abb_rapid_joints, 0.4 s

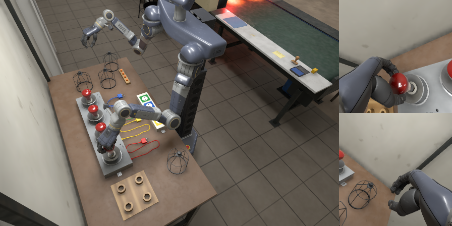R joints 78 38 -32 107 61 -87 -25, 452 -428 278, 34 5 -94, 93 14 34, 20, tips 15 29 124, 24 65 126, 7 64 125, -10 40 66, -21 39 59. L joints 30 38 -30 90 6 -89 20, 576 291 167, -2 2 -100, -95 -31 1, 51, tips 15 -12 124, 24 -78 125, 6 -79 125, -10 -43 56, -22 -42 51. Torso joints 627. Base. Camera 610 877 1117, -34 -52 -78, -88 48 6
T_ROB_R: MoveAbsJ [77.9,38.5,-31.7,107.0,60.5,-87.3,-25.1], vmax, fine, tool0;
T_ROB_R: g_MoveTo 20.4;
T_ROB_R: Set_thumb [14.8,29.2,124.0];
T_ROB_R: Set_index [23.8,64.8,125.9];
T_ROB_R: Set_middle [6.5,64.3,125.3];
T_ROB_R: Set_ring [-9.9,40.4,65.9];
T_ROB_R: Set_little [-21.1,39.1,59.4];
T_ROB_L: MoveAbsJ [29.7,38.0,-30.4,90.2,5.8,-89.1,20.3], vmax, fine, tool0;
T_ROB_L: g_MoveTo 50.9;
T_ROB_L: Set_thumb [15.3,-12.4,124.4];
T_ROB_L: Set_index [23.7,-78.1,125.2];
T_ROB_L: Set_middle [6.3,-78.6,125.1];
T_ROB_L: Set_ring [-10.1,-42.6,55.6];
T_ROB_L: Set_little [-21.6,-41.5,50.9];
Set_torso [627.3];
Set_base [0.0,0.0,0.0];

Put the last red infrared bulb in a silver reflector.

T_ROB_R: g_MoveTo 20.8;
T_ROB_R: Set_thumb [15.6,29.2,124.0];
T_ROB_R: Set_index [23.8,64.9,125.9];
T_ROB_R: Set_middle [6.5,64.4,125.3];
T_ROB_R: Set_ring [-9.9,40.4,65.3];
T_ROB_R: Set_little [-20.8,39.1,59.5];
T_ROB_L: MoveAbsJ [31.0,35.4,-30.3,90.3,7.1,-85.3,17.9], vmax, fine, tool0;
T_ROB_L: g_MoveTo 36.2;
T_ROB_L: Set_thumb [15.7,-31.2,121.5];
T_ROB_L: Set_index [22.9,-70.0,124.2];
T_ROB_L: Set_middle [6.2,-68.9,123.0];
T_ROB_L: Set_ring [-10.5,-42.1,56.0];
T_ROB_L: Set_little [-21.0,-41.0,51.3];
